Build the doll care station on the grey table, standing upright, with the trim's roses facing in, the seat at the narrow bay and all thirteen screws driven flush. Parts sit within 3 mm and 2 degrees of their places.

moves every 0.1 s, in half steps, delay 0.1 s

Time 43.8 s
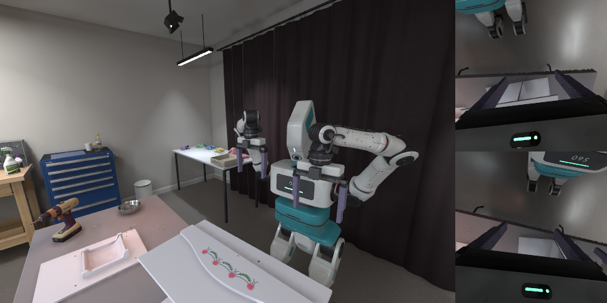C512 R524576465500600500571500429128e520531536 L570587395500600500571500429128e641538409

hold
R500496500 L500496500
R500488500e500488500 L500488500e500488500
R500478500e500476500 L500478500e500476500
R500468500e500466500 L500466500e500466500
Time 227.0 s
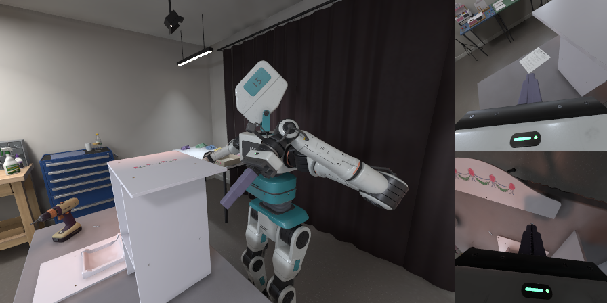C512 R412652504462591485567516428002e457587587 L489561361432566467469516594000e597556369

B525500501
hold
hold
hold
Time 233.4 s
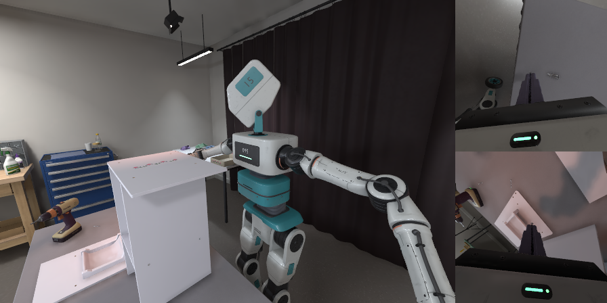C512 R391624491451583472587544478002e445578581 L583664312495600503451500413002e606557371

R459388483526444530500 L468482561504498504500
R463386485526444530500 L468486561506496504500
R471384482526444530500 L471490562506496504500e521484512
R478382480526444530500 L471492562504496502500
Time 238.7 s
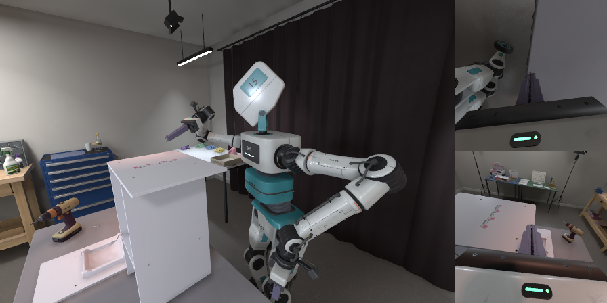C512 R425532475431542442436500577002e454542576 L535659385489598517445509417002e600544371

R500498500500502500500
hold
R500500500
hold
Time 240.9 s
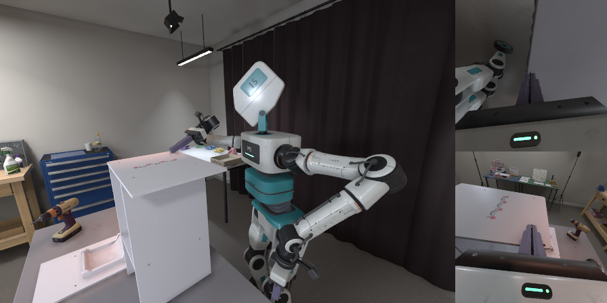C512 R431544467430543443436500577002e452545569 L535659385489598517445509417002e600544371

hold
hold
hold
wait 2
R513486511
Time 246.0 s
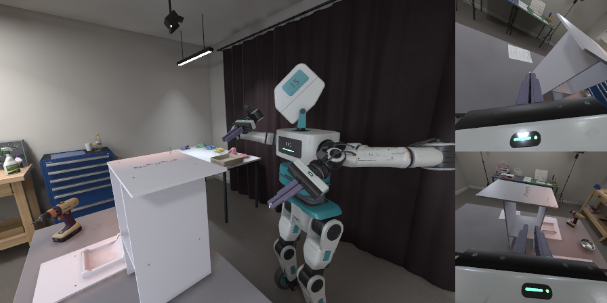C512 R493538492430542443437500577018e510541591 L526570392414544476454449573002e658541393

L433418563445538505500
L430422568444536508500
L424424576445534510500
L415424582449532510500e351582482
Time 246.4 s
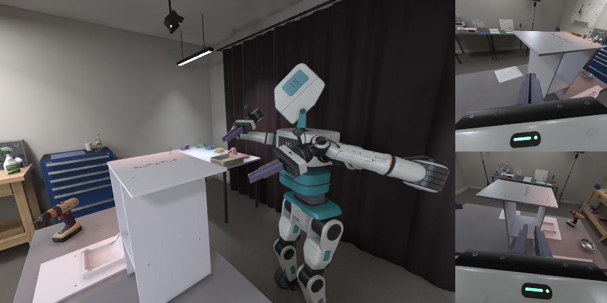C512 R493538492430542443437500578018e510541591 L511553407406532485479484597002e636558385

L409428582454528513500
L404430578461522515500
L397432561474510520500
L394434537488500522500
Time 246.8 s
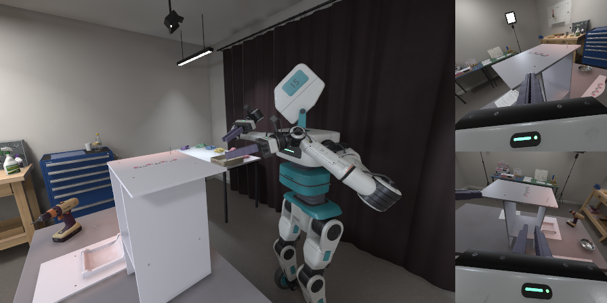C512 R493538492430542443437500578018e510541591 L492539421402521493495510599002e611565386

L402454491501486518500
L417478451514474513500
L442498435519472507500
L466512441516476504500
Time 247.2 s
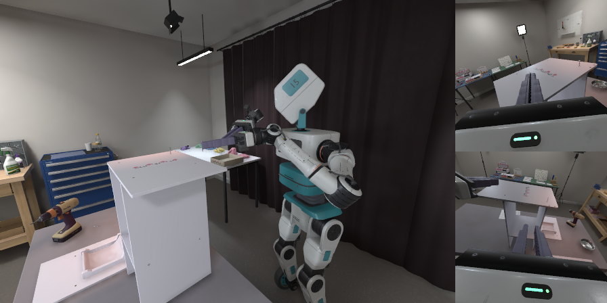C512 R493538492430542443437500578018e510541591 L472530418402510481482506598002e589567394

L488512464511486501500
hold
L501502498
hold
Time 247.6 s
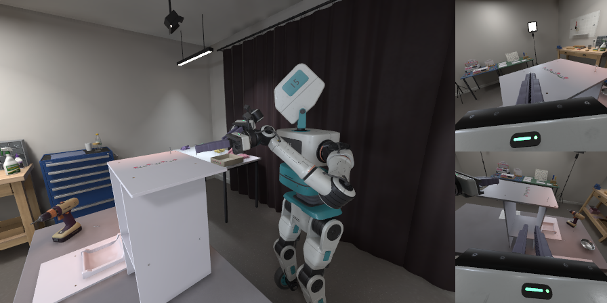C512 R493538492430542443437500577018e510541591 L470532412404511473473500596002e585568396

hold
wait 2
L494512516
L487524535
L483528542
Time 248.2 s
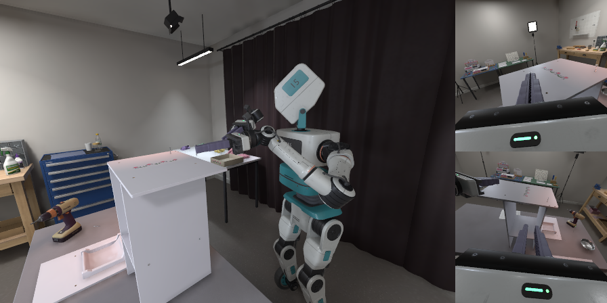C512 R493538492430542443437500577018e510541591 L469533413404511473473500596002e585569396

L486526539
L491526526
L496526509498502501500
L499522502
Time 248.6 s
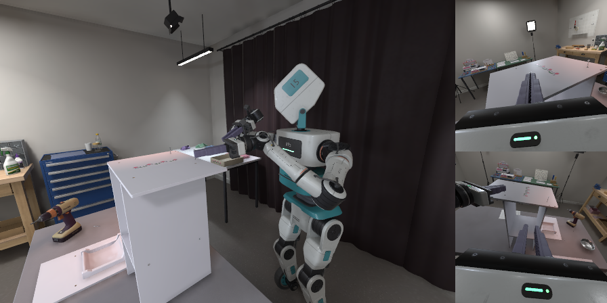C512 R493538492430542443437500577018e510541591 L466539421404511473473500596002e581572400

L500518500500500500500
L500516500e501514504
L500516500
hold
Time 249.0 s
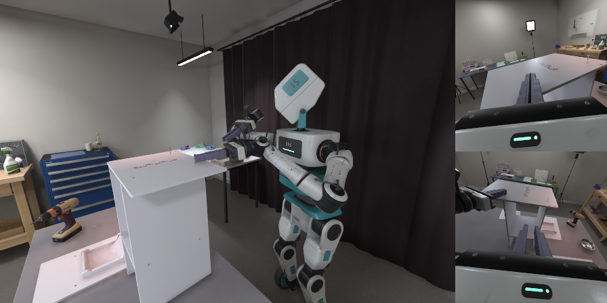C512 R493538492430542443437500577018e510541591 L466543421404511474474500596002e582576400

L498504499
hold
hold
hold
L499500498500500500516
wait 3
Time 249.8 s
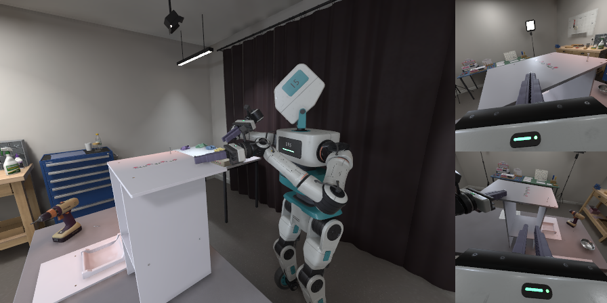C512 R493538492430542443437500577018e510541591 L466544421404511474474500597002e582576400

hold
hold
hold
hold
R490490522 L523490508
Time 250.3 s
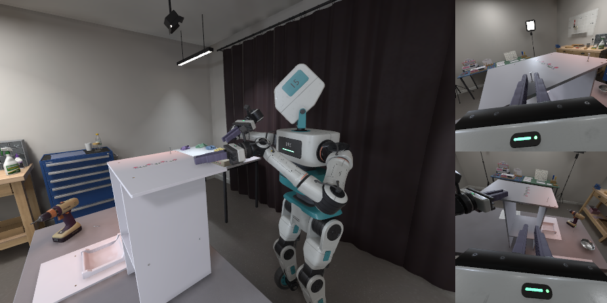C512 R493538492430542443437500577018e510541591 L466544421404511474474500596018e582576400

R478478546 L548476515
R470468569498502499500 L566460521499502498500
R461464582495506495500 L577450522
R455466584490510493500 L590440522501504496500
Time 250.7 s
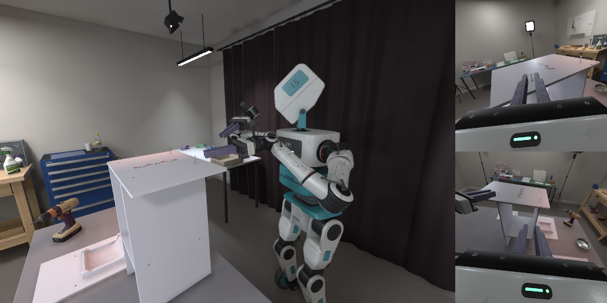C512 R488532503430542443438502578018e512542600 L477538424404511475475501597018e585573397

R456474577487514489500 L596434524502506493500
R468492549484518488500 L595436525500504494500
R483510513482520487500 L585442521500504494500e500454494
R494520487484518486500 L565454515500504494500
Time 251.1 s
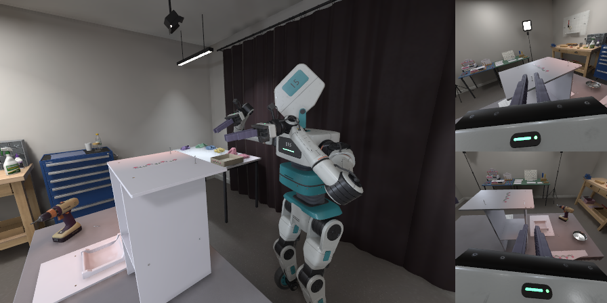C512 R480529516427542447449518584018e517545612 L500523430404515478478501598018e589561393

R500522477487514491500 L545468510
R502514485493508496500 L524482505
hold
hold
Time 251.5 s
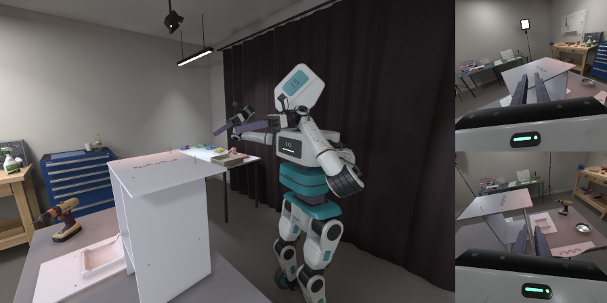C512 R480532513425542449456526586018e515545609 L506518432404517479479502598018e588557392

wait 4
L498498501
hold
hold
hold
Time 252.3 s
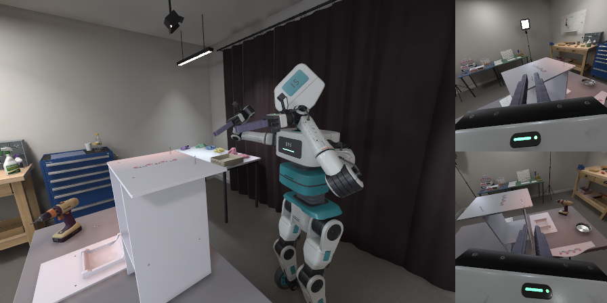C512 R480532513425542449456526586018e515545609 L506518432404517479479501598018e588557393

B504500495
B515500482
B529499465
R492506500 L490504501 B541498450
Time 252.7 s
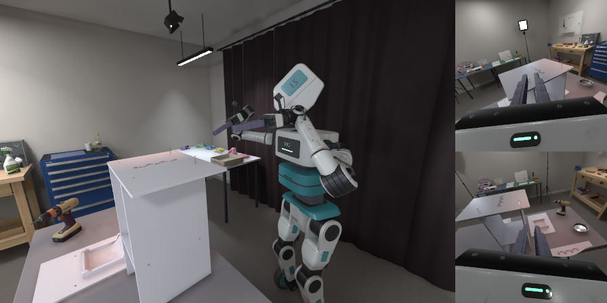C512 R477532517423542452459525587018e515545610 L500518434403516483483501598018e583557392

B548497440
R497502503 B550497438
L501500502500502500500 B546498443
B537499453
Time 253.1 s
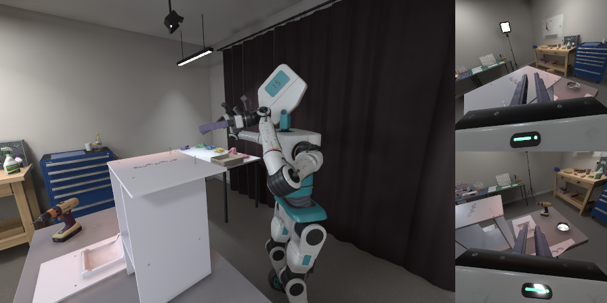C512 R454533540415542468477526594018e511545624 L461518454402517503503501600018e532557397

L503498498500500500500 B524499469
R506496499 B510499488
R505496497 L508498497 B506500505
B512500520
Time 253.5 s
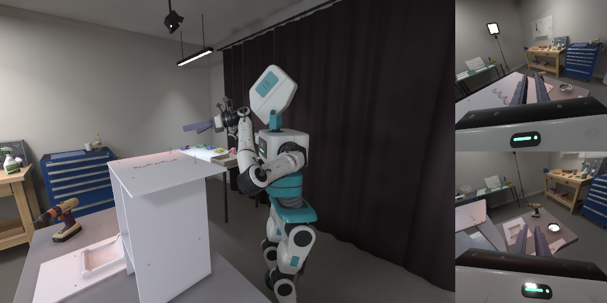C512 R449532547414542472482526595018e511545628 L450518461402517508509502600018e518557400

B523501532
R492506498 L492504498 B533501544
R496502498 L496502498 B541502554
R500500496 L500500496500498500500 B547503562
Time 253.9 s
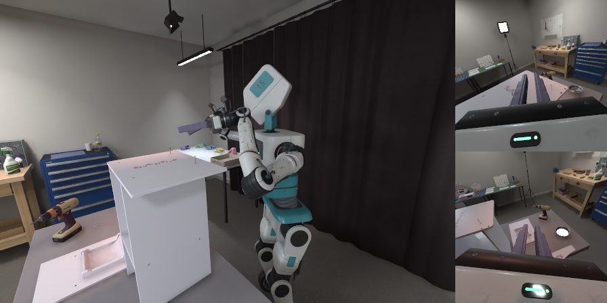C512 R433532527418542461470526592018e483545616 L446518443402517495495502600018e522557391

L500502496 B552503568
B555503573
B556504575
R501500498500498500500 B555504574
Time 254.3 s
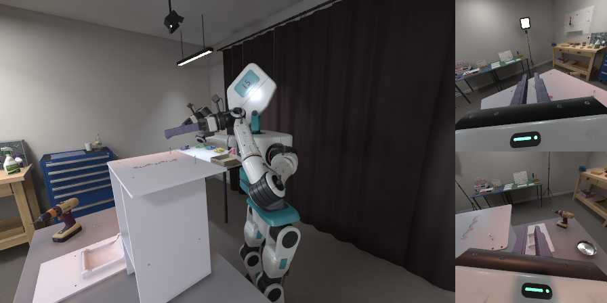C512 R413532496427542446453526584018e451545596 L442518415404517476476502597018e525557380

B552504571
B548503565
B543503557
B536502548
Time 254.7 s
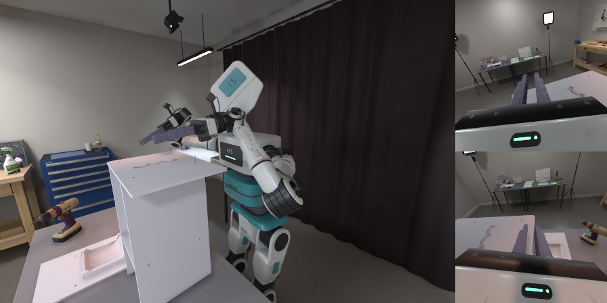C512 R399532457440542432436526572018e414545562 L444518384412517457456502590018e533557367

R502498502 B528501538
R502496504 L502498504 B518500525
B508500512
R501498508500502500500 L500496506
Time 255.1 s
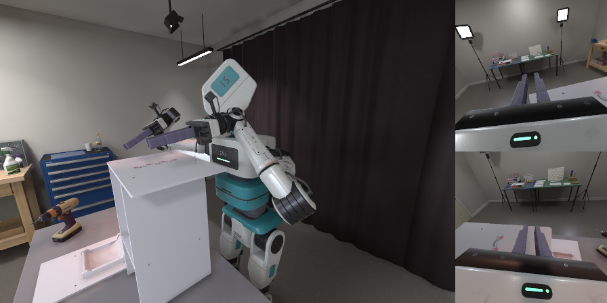C512 R395532437448542426429526565018e396545540 L448519369416517448447501585018e538557361

R502498506
L500500500
hold
hold
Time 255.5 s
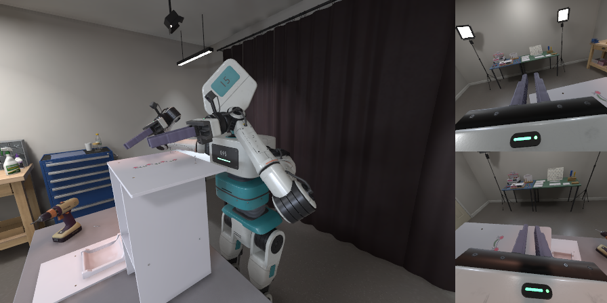C512 R395532438447542427429525566018e396545539 L448518370417517448447502585018e538557361

L500500500500502500500
hold
hold
R476512526495510490506
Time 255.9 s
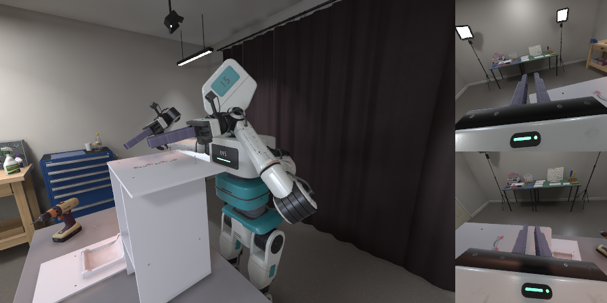C512 R395532438447542427429526566018e396545539 L448518370416517448448502585018e539557361

R452526555489520479500 L500500500
R433538578484528471500
R424546589482534465500
R422552591480538463500
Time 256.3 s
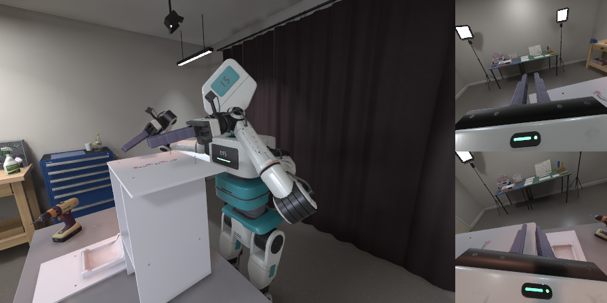C512 R382540453442546433451546574024e399552556 L448518370416517448448502585018e539557361

R422556591481540461500
R424564589481540461500
R426568587481540461500
R430576583481540461500
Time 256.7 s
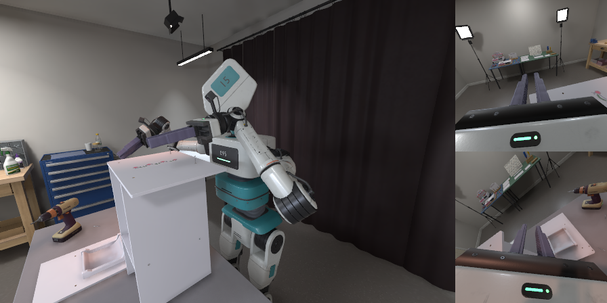C512 R367552470439554442485565575024e406555571 L448518370416517448448502585018e539557361

R435580578479540458500
R441590572479542458500
R447598569479542458500
R454606561479542458500
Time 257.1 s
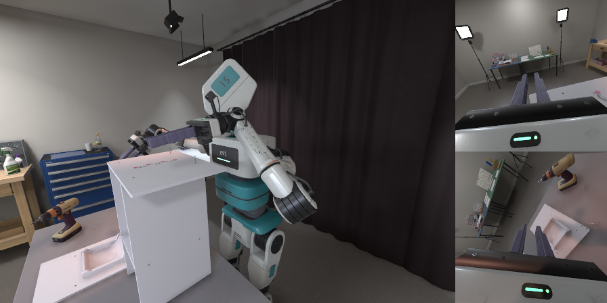C512 R353570487441564451529574561024e416554585 L448518370416517448448502585018e539557361

R462612554479542458500
R473620544479540458500
R479624537481540459500
R486624531481540459500
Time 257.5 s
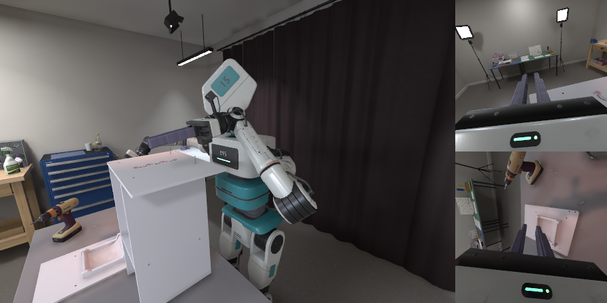C512 R346596498449574457567566533024e421552590 L448518370416517448448502585018e539557361

R492626528481538461500
R498626528481538461500
R500626528479540460500
R500624530479540460500
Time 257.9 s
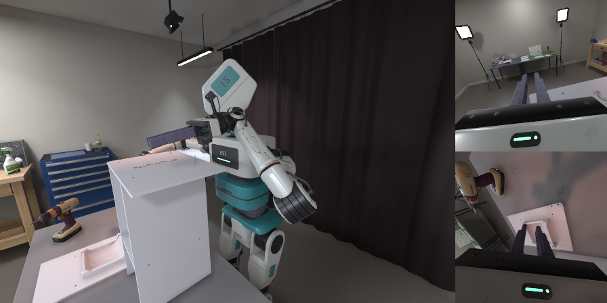C512 R344624504461582458590543501024e420555588 L448518370416517448448502585018e539557361

R500620534481540461500
R498606536480538463500
R496590536482534467500
R496568532488526473500e491522485
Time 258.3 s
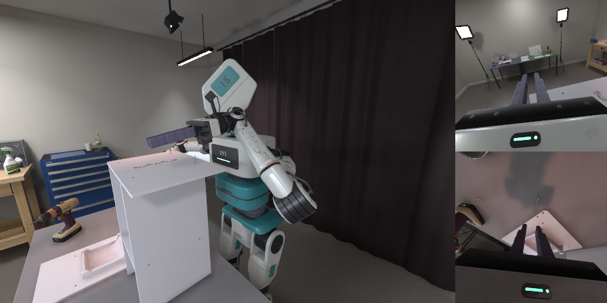C512 R344651513474585454593510465024e417563584 L448518370416517448448502585018e539557361

R497546522491518481500e489516485
R497522512495510492500
hold
hold
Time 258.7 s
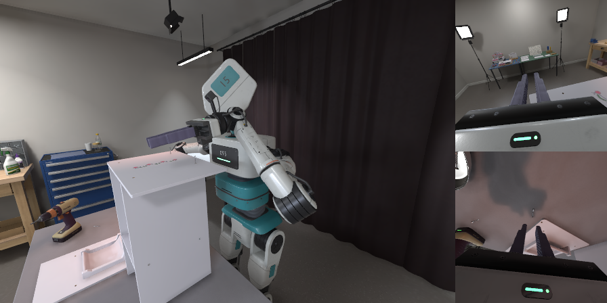C512 R343657516477585452590500457024e416566583 L448518370416517448448502585018e539557361

hold
hold
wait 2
R500522498500496498500
R500546498502494498500
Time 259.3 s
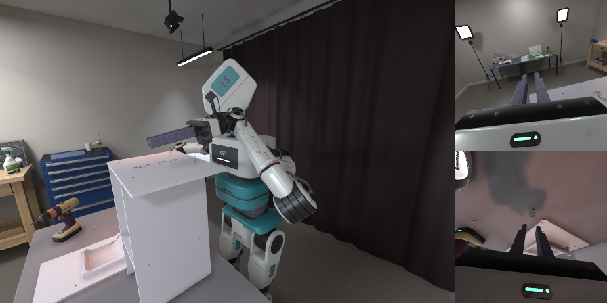C512 R343658516477585452590500457024e415567582 L448518370416517448448502585018e539557361

R500554496502494500500
R500548498500494500500
R500540500
R500532500
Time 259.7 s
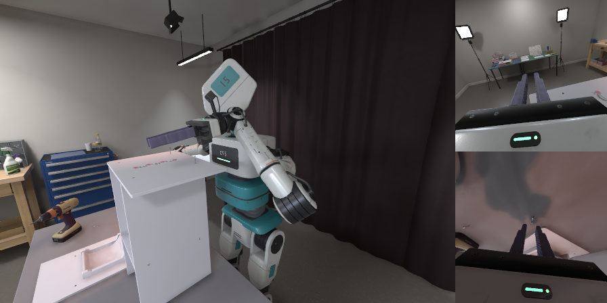C512 R343668515480586452592500462024e414572579 L448518370416517448448502585018e539557361

R500524500
R500516500
R500508498
hold
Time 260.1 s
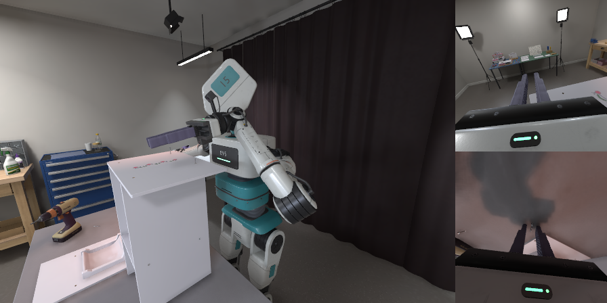C512 R343673515481585452592500462024e413576576 L448518370416517448448502585018e539557361

hold
R500506500500500500476
hold
hold
hold
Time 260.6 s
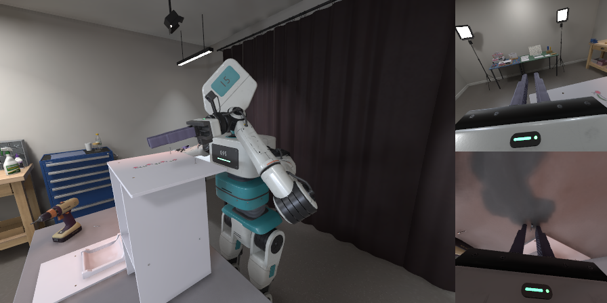C512 R343673515480585452592500462024e413576576 L448518370416517448448502585018e539557361

hold
hold
hold
hold
R502492498 L510484477508494507500
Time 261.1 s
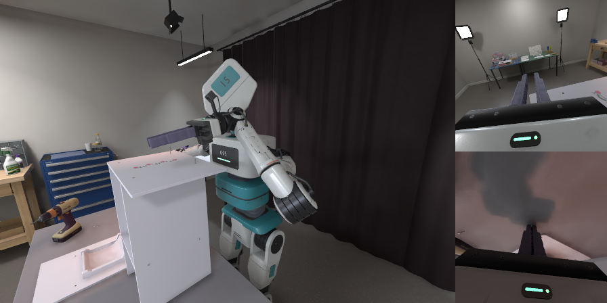C512 R343673515480585452592500462003e413576576 L448518370416517448448502585018e539557361

R502480498 L517476449515490513500
R504466496 L513500423517492517500
R510462497 L504534408515496521500
R520466493500500498500 L502558414510500525500e607570511
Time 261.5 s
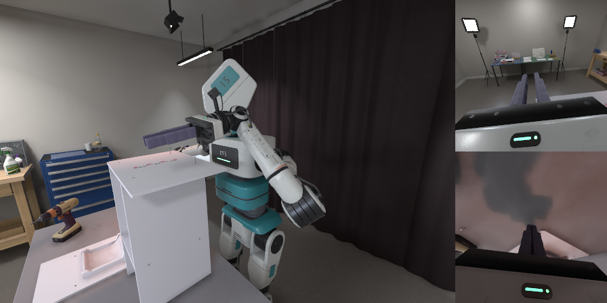C512 R344667515480585452592500462002e414571579 L450519354417513446444485582018e549564361

R529472490 L505566428510504531500e619566524
R531476490500500498500 L511562451510506533500e608556533
R529478492500500498500 L518552473510508531500e592546536
R529482492498500496500 L521546487508508531500e573548541
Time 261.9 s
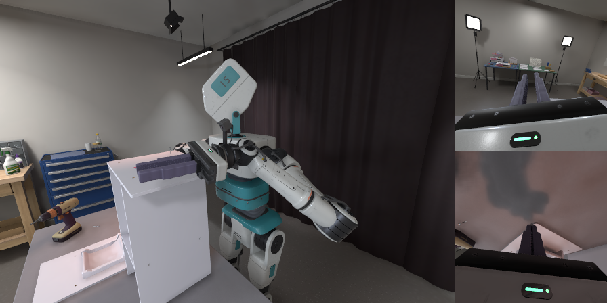C512 R351661513481586452592499461002e416566583 L453532343414498450453467582018e572576367

R527484492 L521544491510506531500e553560544
R533480488500502498500 L526546500512508533500e536586559
R543474485500502496500 L534548508512508537500e521614578
R543472485 L537542511512506535500e510610583
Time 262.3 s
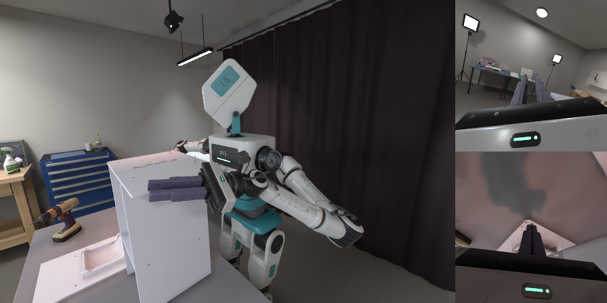C512 R358657510482586452592497460002e418561586 L459541343414479454469450581018e581594380

R537478488500500496500 L529532510510504527500e501586574
R523488492 L516518507505502516500
R508496497 L506508502
R502500500
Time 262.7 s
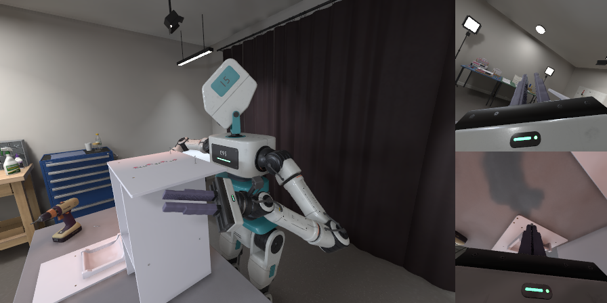C512 R364653508484586452592495460002e420558588 L463545344416469455478443579018e581606391

hold
R500500500
hold
hold
L500502502
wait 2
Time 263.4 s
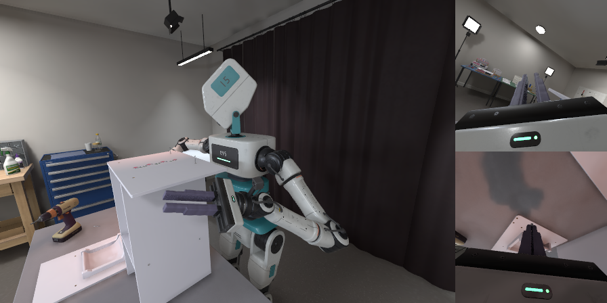C512 R364653508484586452592495460002e420558588 L463546344416469455478443579018e581606391

R518486495498502500500 L494520524506510506500
R537472488498502498500 L491542551511520517500
R547468485 L501554578514526531500
R547468483498502496500 L516558591517528541500
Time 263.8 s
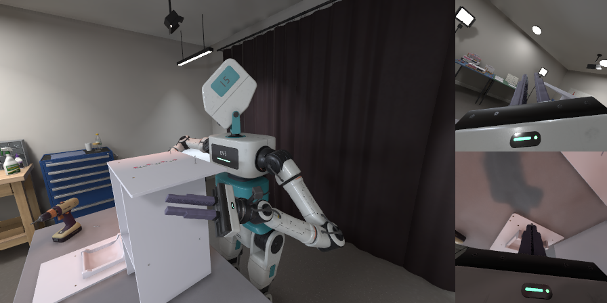C512 R369649507484586452591494459002e421555590 L462552352415464461491437577018e582610397

R545470485 L544550587521520552500
R543472487498500496500 L571536575522508558500
R539476487500500496500 L588528560522496558500e486524677
R535480488 L593528552518488553500
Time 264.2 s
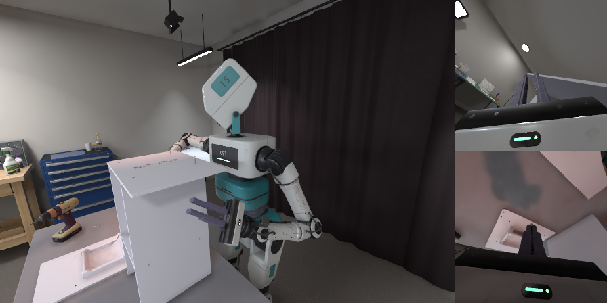C512 R379643504485586452590492458002e424550592 L474562370430439462526430566018e581624431

R529484490500500498500 L564534558515492543500
R525486492 L529536570510502533500
R520488493498500498500 L508532563506506522500
R516490495 L499526546505504516500
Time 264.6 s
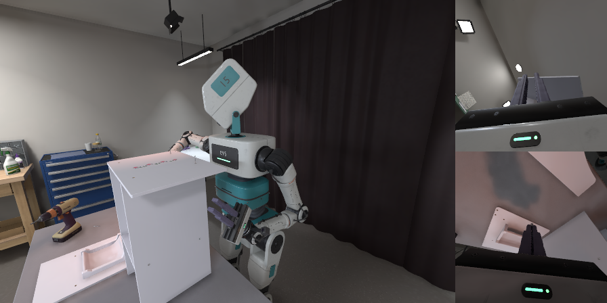C512 R385639502486586452590491458002e426547593 L485570385453426452545433559018e578621462

R510494497500500498500 L498514526
hold
hold
L498500500
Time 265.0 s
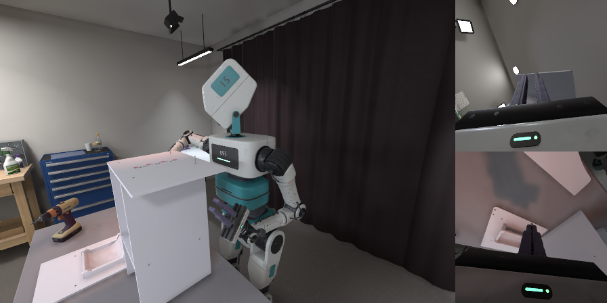C512 R386638501487587452590490458002e426546594 L485572388455425452548434558018e577621464

B499500499
B494500493
B485500482
B474501469
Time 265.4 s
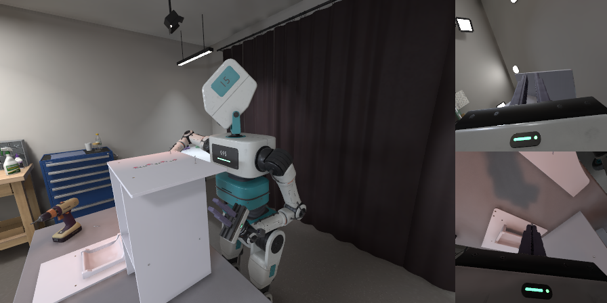C512 R388639504487587452590490457002e428547595 L484572389454425453549434557018e577621464

R502498504 L502498504 B464501457
R502498504 B455502447
R502498504500502500500 L500498502500502500500 B448503438
B443504431
